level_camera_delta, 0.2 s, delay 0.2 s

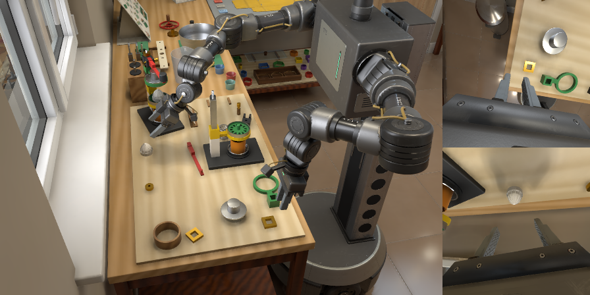R -263 903 1232, -68 73 4, 15 19 -97, 74. L 160 882 832, -17 98 -3, -16 0 99, 26. Base. Camera 1046, -1 63 77, 100 2 0

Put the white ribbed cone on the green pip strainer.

R482549506481525504500 L500500500 B500500500
